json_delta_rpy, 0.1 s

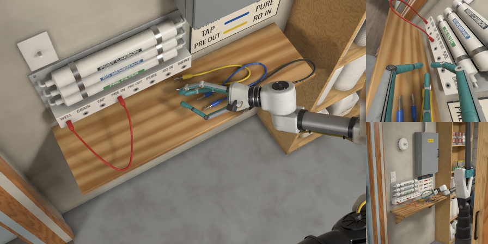R 640 -169 866, 61 72 -34, 79 -50 37, 26, tips 0 -19 199, 17 9 199, -17 10 199. Base. Camera 61 162 2092, 37 -21 -90, -49 -87 0

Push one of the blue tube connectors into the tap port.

{"arm": {"position": {"x": -3.1, "y": -13.3, "z": -3.3}, "rotation": {"roll": -1.6, "pitch": 0.0, "yaw": 3.8}}}
